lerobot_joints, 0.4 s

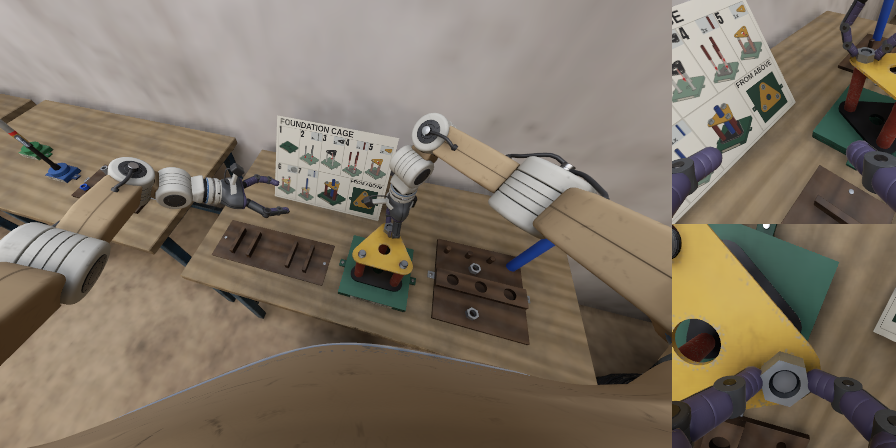R joints 60 11 -59 48 -84 -38 121, 447 -192 173, 0 0 -100, 100 -7 0, 26, tips 0 -21 145, 0 21 146. L joints 49 18 -32 39 -68 6 95, 522 109 252, 25 -83 -50, -96 -28 0, 83, tips 0 50 146, 0 -50 146. Torso joints 730. Base. Head -5 57. Camera 87 -6 774, 54 -5 -84, -9 -100 0
{"right_j1.pos": 59.6, "right_j2.pos": 10.7, "right_j3.pos": -59.3, "right_j4.pos": 47.6, "right_j5.pos": -84.3, "right_j6.pos": -37.7, "right_j7.pos": 120.5, "right_grip.pos": 20, "right_thumb_x.pos": 0.0, "right_thumb_y.pos": -21.0, "right_thumb_z.pos": 145.4, "right_index_x.pos": 0.0, "right_index_y.pos": 21.3, "right_index_z.pos": 146.5, "left_j1.pos": 49.1, "left_j2.pos": 18.0, "left_j3.pos": -31.6, "left_j4.pos": 38.7, "left_j5.pos": -67.7, "left_j6.pos": 5.7, "left_j7.pos": 95.0, "left_grip.pos": 66, "left_thumb_x.pos": 0.0, "left_thumb_y.pos": 50.0, "left_thumb_z.pos": 146.0, "left_index_x.pos": 0.0, "left_index_y.pos": -49.5, "left_index_z.pos": 146.2, "t1.pos": 730.4, "forward.pos": 0.0, "left.pos": 0.0, "turn_left.pos": 0.0, "pan.pos": -5.0, "tilt.pos": 57.1}

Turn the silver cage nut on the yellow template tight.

{"right_j1.pos": 59.6, "right_j2.pos": 10.5, "right_j3.pos": -59.2, "right_j4.pos": 47.4, "right_j5.pos": -84.4, "right_j6.pos": -37.9, "right_j7.pos": 121.3, "right_grip.pos": 32, "right_thumb_x.pos": 0.0, "right_thumb_y.pos": -29.2, "right_thumb_z.pos": 145.5, "right_index_x.pos": 0.0, "right_index_y.pos": 28.6, "right_index_z.pos": 146.5, "left_j1.pos": 49.2, "left_j2.pos": 18.0, "left_j3.pos": -31.7, "left_j4.pos": 38.6, "left_j5.pos": -67.7, "left_j6.pos": 5.8, "left_j7.pos": 94.9, "left_grip.pos": 66, "left_thumb_x.pos": 0.0, "left_thumb_y.pos": 50.1, "left_thumb_z.pos": 146.0, "left_index_x.pos": 0.0, "left_index_y.pos": -49.7, "left_index_z.pos": 146.2, "t1.pos": 730.4, "forward.pos": 0.0, "left.pos": 0.1, "turn_left.pos": 0.0, "pan.pos": -5.1, "tilt.pos": 57.0}
